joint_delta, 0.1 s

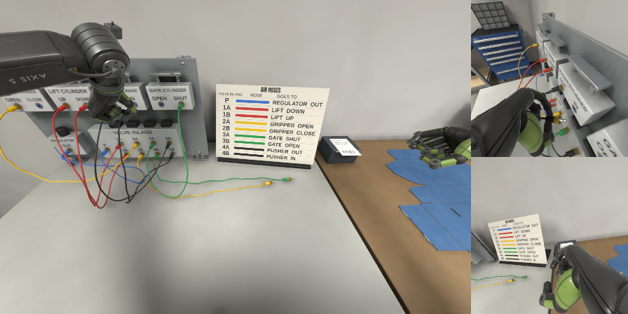R joints 124 102 -104 97 -56 63 -159, 412 -438 1087, 15 77 -62, 98 -18 1, 15, tips 17 25 106, 17 68 107, 6 43 74, -10 40 66, -21 39 59. L joints 131 42 -117 93 -100 95 -36, 566 307 1121, 50 -12 -86, 0 -99 15, 0, tips 12 -35 106, 22 -54 108, 7 -46 62, -10 -43 55, -22 -42 50. Torso joints 366. Base. Camera 106 -3 1344, 76 -1 -65, -2 -100 0

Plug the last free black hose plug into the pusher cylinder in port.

R500500500500500500500501t500501500i500500500m500500500r500500500l500500500 Lt504493497i498506496m500500500r500500501l501501501 B500500500
